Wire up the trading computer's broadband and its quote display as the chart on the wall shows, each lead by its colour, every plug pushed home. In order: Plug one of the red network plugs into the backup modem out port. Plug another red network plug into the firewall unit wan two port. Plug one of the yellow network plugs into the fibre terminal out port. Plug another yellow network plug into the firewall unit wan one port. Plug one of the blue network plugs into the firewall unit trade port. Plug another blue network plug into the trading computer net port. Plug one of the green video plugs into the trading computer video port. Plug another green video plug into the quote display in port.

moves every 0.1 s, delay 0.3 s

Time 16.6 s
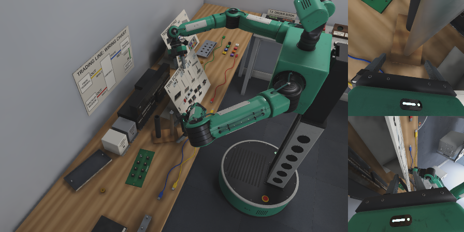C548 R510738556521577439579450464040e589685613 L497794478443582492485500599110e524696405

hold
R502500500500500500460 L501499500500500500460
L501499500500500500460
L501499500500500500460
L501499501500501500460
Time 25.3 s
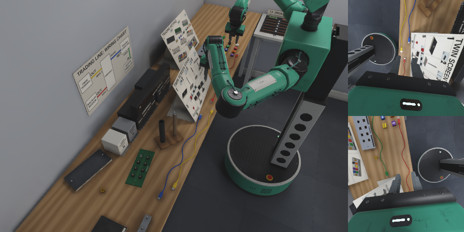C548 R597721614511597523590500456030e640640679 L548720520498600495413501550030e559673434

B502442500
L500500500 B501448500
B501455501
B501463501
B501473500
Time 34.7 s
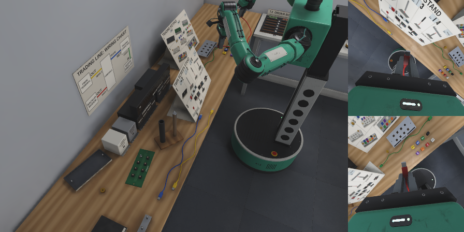C548 R606698644484597520577500564014e654640718 L563698560495600500499500600014e581669471

R492496483500482500500 L502496504500517500500
R493496484500483500500 L502496504500516500500
R494497487500486500500 L502496504500514500500
R496497491499490501500 L502497503500510500500
R499498495499494501500 L502498502500506501500
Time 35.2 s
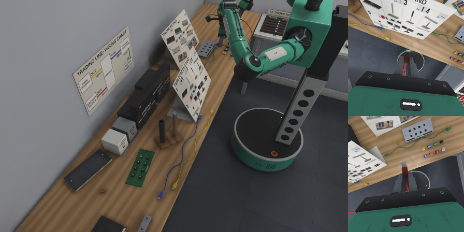C548 R601697636478597514554500584014e648641713 L563697562495600502529500596014e580669473

hold
hold
hold
hold
B501503500
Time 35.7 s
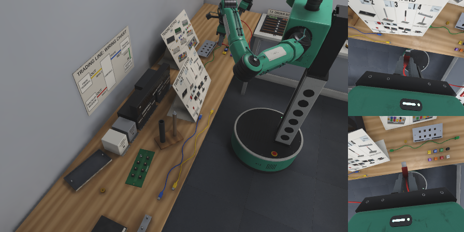C548 R599696632476597510542501591014e646642713 L564696563495600502542500591014e580669473

B503509500
B506516500
B509522500
R499500498501500499500 B511529500
B513535499
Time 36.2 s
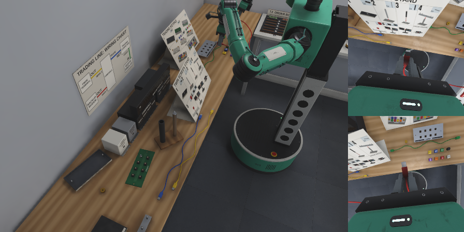C548 R597696630476596510542501591014e644642710 L562696561495600502541500591014e577669470

B515540499
B517545500
B518550500
B520554499
B522558499
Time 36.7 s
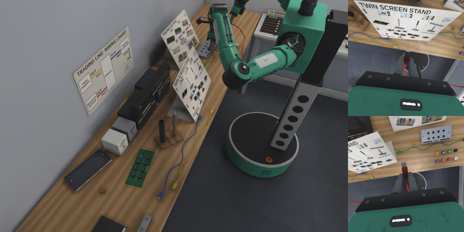C548 R580696613477597511542500591014e628642695 L544696544495600502542500591014e562669456

B523562499
B523564500
B525567500
B525567499
B525567499
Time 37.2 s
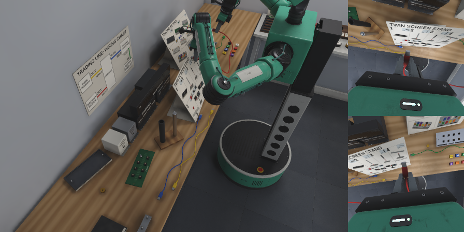C548 R555696589477597511543500590014e605642671 L519696519495600502542500591014e537669432

B526569499
B526569499
B525567500
B524565500
B523563499
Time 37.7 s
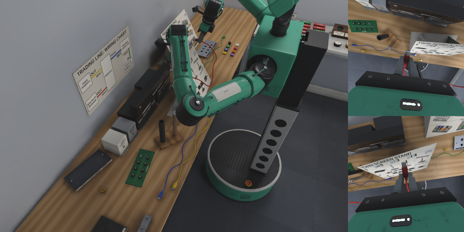C548 R527696561477597511543500590014e577642644 L491696492495600502542500591014e509669405

B522558499
B520555500
B519551500
B518547499
B516541499
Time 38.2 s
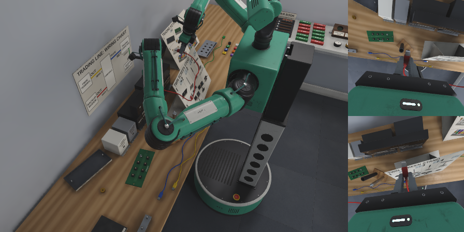C548 R502696538477597511543500590014e552642620 L466696469495600502542500591014e484669381

B513537500
B511531500
B509524500
B506517500
B504511500
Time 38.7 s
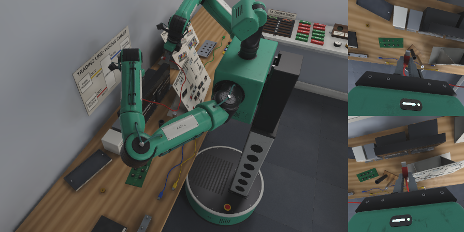C548 R487696523477597511543500590014e536642604 L451696454495600503542500591014e467669365

hold
hold
hold
hold
hold
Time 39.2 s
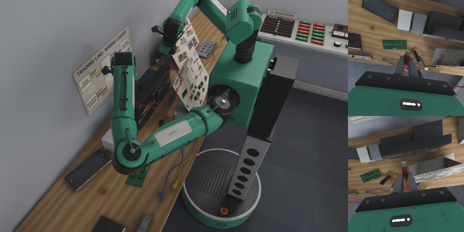C548 R484696520477597511543500590014e532642600 L448696451495600502542500591014e463669362

hold
hold
hold
hold
hold
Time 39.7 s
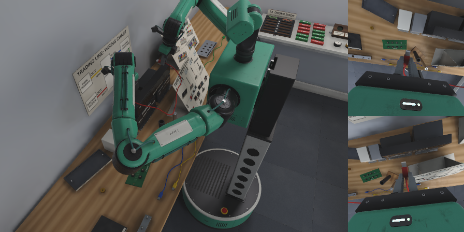C548 R484696520477597511543500590014e532642600 L448696451495600502542500591014e463669361

hold
R495499504 L495499503
R486500508 L486499508
R474500513 L474500514
R464501517 L464501518
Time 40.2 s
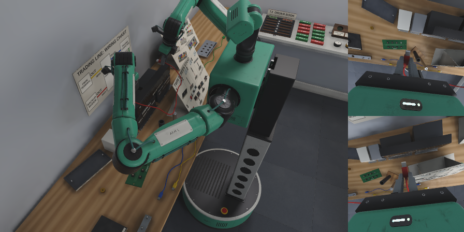C548 R482696521477597511543500590014e532642600 L446696452495600503542500591014e463669362

R457501520 L457502520
R455501521 L455502521e484497527
R457503520 L458505520
R462508518 L464510517
R472519513e491513496 L475523511
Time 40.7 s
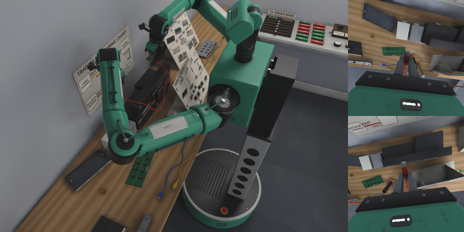C548 R463697530478597511543500590014e529648600 L427697461496600502542500591014e455668373

R483531508e492515498 L486535506500500500500
R494541501 L498542502
R502544495500500500500 L508543500501500500500
R509542486 L520542500501500499500e503516491
R513536476 L531536500e504511491
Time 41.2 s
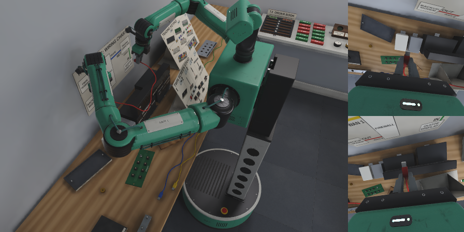C548 R450713535477597511543500590014e524655599 L415714466496600502542500591014e452674379

R518531467500499500500 L539531501500501499500
R521528462500499499500 L544529501500501498500
R521525459 L544529501
R520525460 L540530500500500498500
R519529464500500499500 L532535501500500498500
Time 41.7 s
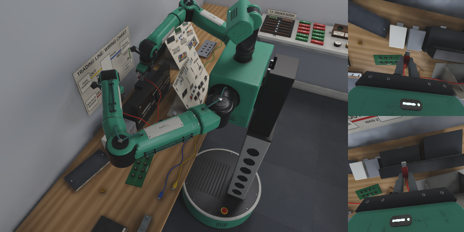C548 R457731519478597511543499590014e517664593 L433733466498600503543498590014e454681374

R516532469 L521540501
R510538479 L511546501500500499500e499516504
R505544489 L504549502e498517506
R502547497 L501549503e498519507
R501550501 L502550504500500501500e498522509
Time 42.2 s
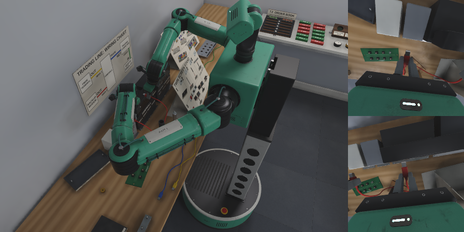C548 R464750503479597512543498590014e508672581 L444756466500600502543498590014e455689372

R501551502 L503547506500499502500e497521511
R502550502499499501500 L504543508500499503500e496519513
R502544503499499502500 L504535508501499503500
R502537504 L503527508501499503500
R501526504500500502500 L502517506
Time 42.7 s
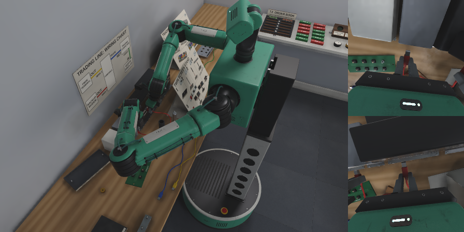C548 R464777504479597511542499591014e506688578 L445782469498600502543499590014e453700378

R500518503 L502511505
R500512503 L501506503
R500506502 L501502501
R501502501 L501500501
hold
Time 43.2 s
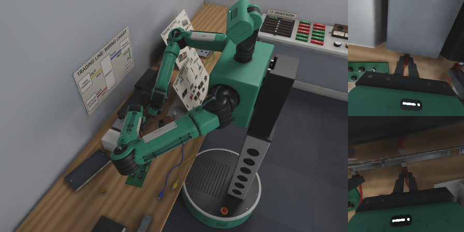C548 R464789505477597511542500591014e507697578 L445790471496600503542499591014e453705381

hold
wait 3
R499499502 L499498501499500501500
R498499503 L497498503498501502500
R496500503 L495499504498501502500
R495500503500500501500 L495499504
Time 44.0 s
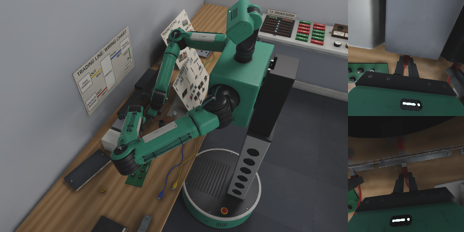C548 R464790505477597511542500591014e507697578 L445790472495600502542500591014e453705382

R495499503 L494499503500500501500
R495499504 L494499503
R495499503
hold
hold
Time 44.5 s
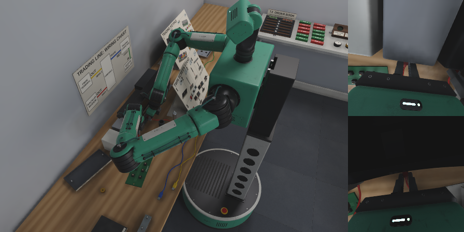C548 R461790507476597511542500591014e507697578 L442790473494600501543502590014e452705385

R496499503 L496498503
R493499504 L493498504
R491499505 L491498505501499502500
R489499506501500502500 L489499506
R489499506 L489499505501500502500
L492498504
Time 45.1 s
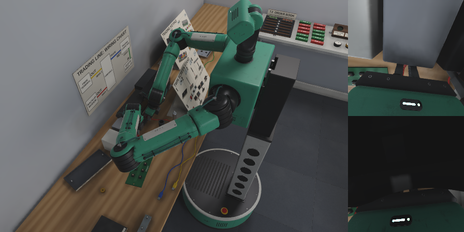C548 R460790507477597511542500591014e507698578 L441790474495600500543502590014e451706385

hold
hold
R498499502 L498498501
R502499500 L502498500
R503499500 L503498499
hold
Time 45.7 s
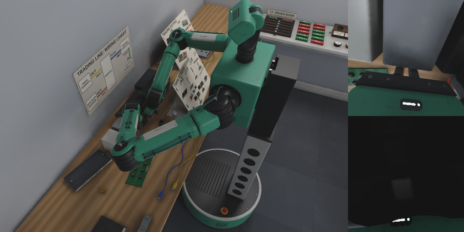C548 R459790508477597511542500591014e507697578 L440790474494600500543502590014e451706386

hold
R502499500500500501516 L502498500500500501516
hold
hold
hold
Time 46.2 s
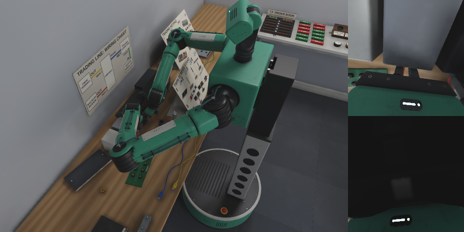C548 R459790508475596511542500591028e507697578 L440790474493600501543502590024e451706385

hold
hold
hold
R503493500 L503495500
R504487499 L504489499e499494499
R505476499 L504479499e499489496
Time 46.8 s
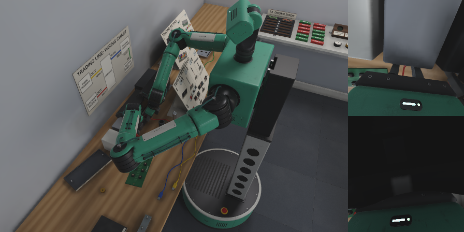C548 R460790507475596511542500591030e507697578 L441790474493600501543502590030e452706385

R506465499 L505470499e499486495
R505455499 L505462499e499483494
R504449499 L505456499
R503446500 L503452499
R504446500 L503451499
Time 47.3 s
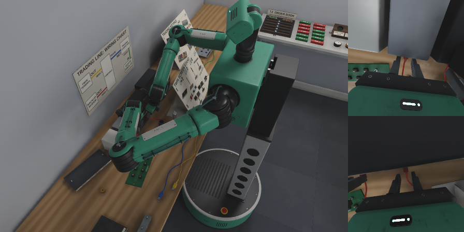C548 R462778507475596511542500591030e507688581 L442780473493600501542502591030e451699382

R504447500 L503452499
R504446502 L503455499499499500500e499481498
R505447504 L503464497499495501500e499482500
R507450506500501500500e509470506 L503473496499492502500
R509458508500505500500 L503484494499489502500
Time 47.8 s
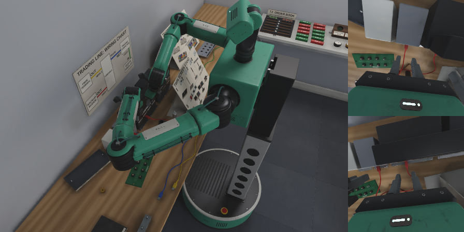C548 R463746507475596511542500591030e510671584 L444752472493600501542502591030e452689379

R510467509501508500500 L503491492499486502500
R511482511501512499500 L503497491499484503500
R511490513501516500500 L502497491499483503500
R512496514501518500500 L503497492499484503500
R513497513501518500500 L503497492499484503500
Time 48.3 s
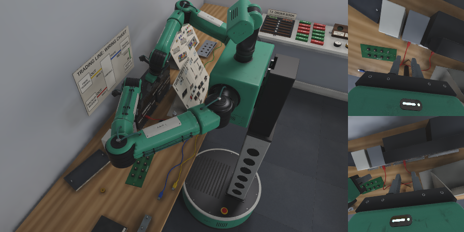C548 R467727511477596515552500586030e514659587 L445744468488599498520505598030e452685377

R513497513501518500500 L503497491499484503500
R513496513501518501500 L503497491498484503500
R514497513501519500500 L504497491498484503500
R513497513501518500500 L504497492499484503500
R513497513501518500500 L503497491499484503500
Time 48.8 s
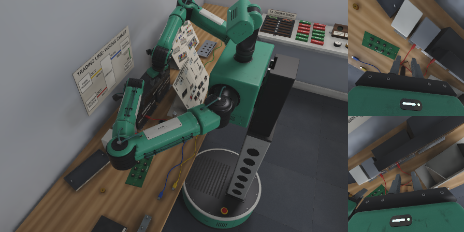C548 R473725517482596523577499563030e517656590 L446743463484598492489507599030e453685375

R514497512501518500500 L503497490499484503500
R513497512501518500500 L504497491499484503500
R513496513501518500500 L504497491499483503500
R514496513501519501500 L503497491499483503500
R514497512501518501500e507494506 L504497491499484503500
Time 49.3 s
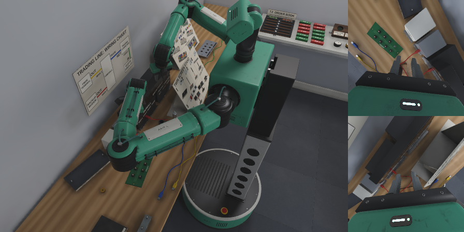C548 R479724523490595529593498537030e519655592 L447742459482597486463507593030e454685373

R513497512501518500500 L504496491498484503500
R513497512501518500500 L504496491498484503500e499496500
R514497512501518500500 L504497491499484503500
R514497512501518500500 L504497491499484503500
R513496512501518500500 L504496491499484503500
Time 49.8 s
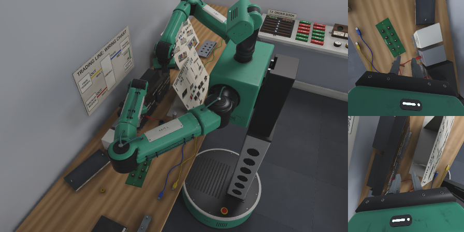C548 R487722530501595532600499499030e523652596 L448741453482596477433505574030e455684372

R514497511501518500500 L504497491499484503500
R513497511500518500500 L504497492499485502500
R512497510500516501500 L503497493499487502500
R509498508501512500500 L503498495499490502500
R507498505501508500500 L503498496499493502500
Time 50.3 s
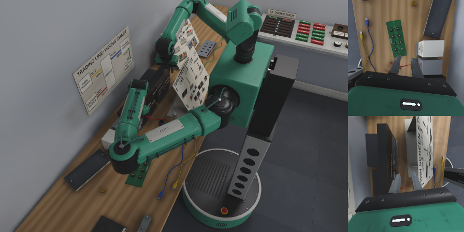C548 R493721536511594532595499469030e528652600 L449740448484595472416502554030e456684371

R504499502e501497501
R502499501
hold
hold
B499500500
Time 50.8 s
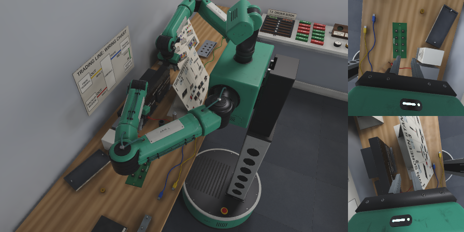C548 R496720539516594530589500454030e530650602 L450739446485594469409500542030e456684370

B493501500
B482501500
B468502501
B457503501
B447504501
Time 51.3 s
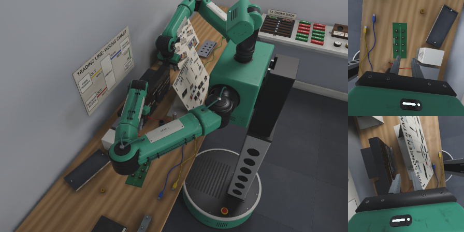C548 R498721537516594530589499454030e533650600 L452740445486594468409500542030e459684368

B441504501
L500500501 B437505501
B438505501
B441504501
B446503501
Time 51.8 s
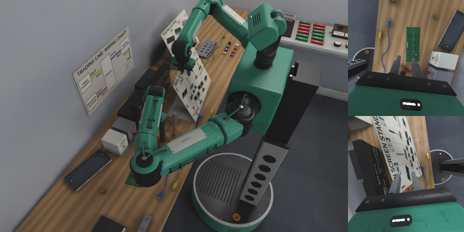C548 R524720522516594530589500455030e557650586 L478739430486594469409500542030e484684354

B455503501
B465503501
B477502501
B490501500
hold
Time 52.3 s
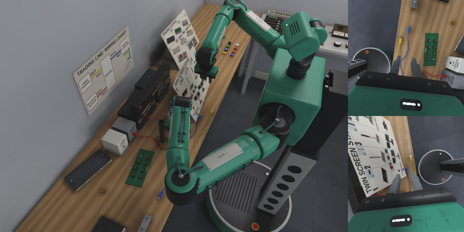C548 R547720509515594531589500455030e580650573 L502739416485594469409500541030e508684341

hold
hold
hold
hold
hold
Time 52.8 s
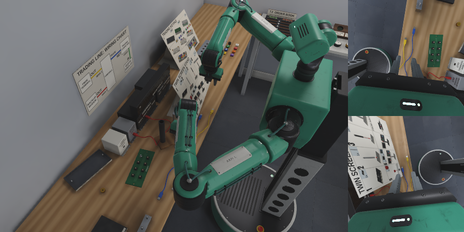C548 R548721508516594530589500455030e582650571 L503739415486594468409500541030e510684339

hold
R502506503 L500503499
R504514505 L500508495
R507525508500499500500 L499514491500501500500
R508535511 L497520487
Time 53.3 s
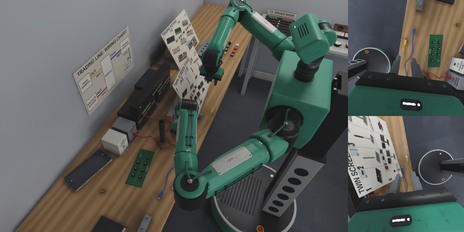C548 R549721508516594531589500455030e582651572 L503739415486594469409500541030e510684339

R509543513500499500500 L494527484500501500500
R509546514 L494531482500501500500
R509547515500499501500e503525510 L494533481500501500500
R509546515500498501500e503525509 L494533481500502501500
R510546514e503526508 L495534483
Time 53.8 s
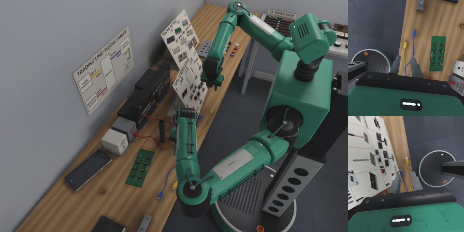C548 R552739513516594531590500456030e583662576 L501751408486594469409500542030e515689332

R509546513499499500500e503526507 L496534487
R507548512 L497536490
R505547510 L498536493501501500500
R505546507 L499534495e499509503
R504541505 L500528497500500500500
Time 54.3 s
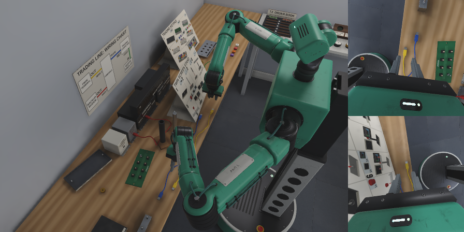C548 R556767521515594531591499458030e584676580 L497772399485594469410500544030e519694327

R503530504 L500519498
R502519503 L501512499
R501509501
L501501500
hold
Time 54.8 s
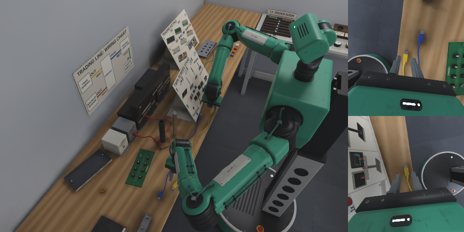C548 R558786524515594531591499458030e583688580 L496786397485594469411500545030e519698329

hold
R502503501 L502503501
R503508501 L502508502
R502514502500500501500 L502513502
R502516502 L502516502
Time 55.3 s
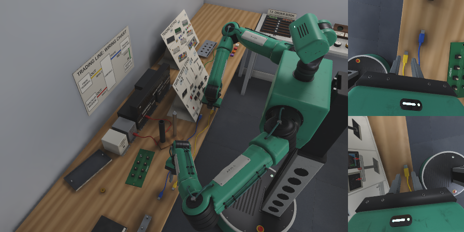C548 R558788524515594531591500458030e583689580 L496788397485594469411500545030e519699329

R502515501 L502515501
R501512500 L501512501
R501509500 L501509501
R501505500 L501505500
hold
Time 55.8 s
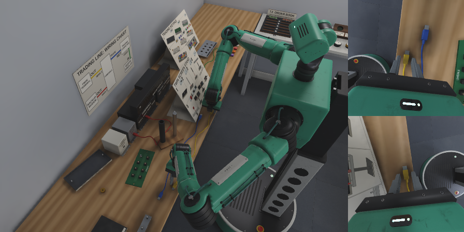C548 R559796524514594531591500458030e583694579 L497796398485594469411500545030e518702331

hold
R501501501500500500470 L501502500501500500470
hold
hold
hold
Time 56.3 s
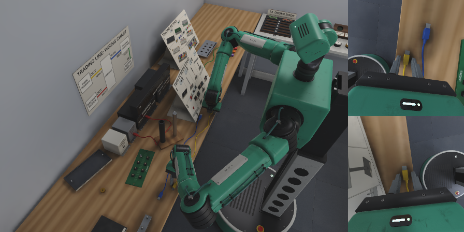C548 R559796524514594531591500458017e583695579 L497796397485594470411500545018e518703331

R500499500e497496498 L499499501
R500495500e497494498 L500495501
R499486499500499500500 L500486501500501500500e498492501
R499476496500497500500 L502476502500503500500
R497470493500493500500 L502469504500506501500
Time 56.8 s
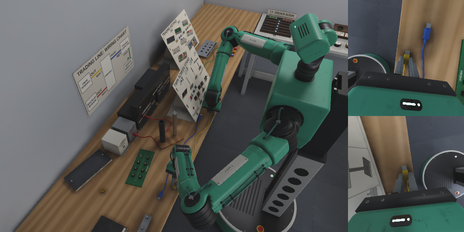C548 R558796524514594531591500458014e582694578 L496796398485594470411500545014e518703331

R493466490500489500500 L500466506500511501500
R489464488500485500500 L497464507499515500500
R487464487501483500500 L497463507499517500500
R487464486501482500500 L498463507500518500500
R488463486500482500500 L498463508500518500500e503486494
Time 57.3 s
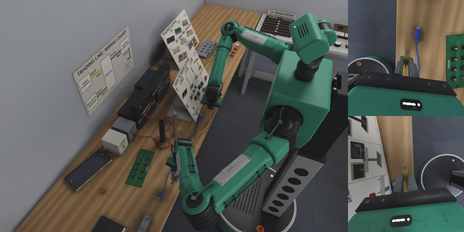C548 R555780520509594533596500474014e580684577 L496780400480594473419500558014e519696328

R488463486500482500500 L497463508500518501500e502485497
R488464486500482500500 L497463509500518501500e503485494
R488464486500482500500 L498463508500518500500
R487463486500482500500 L498463508500518500500
R487463485500482500500e499474492 L498463508500518500500
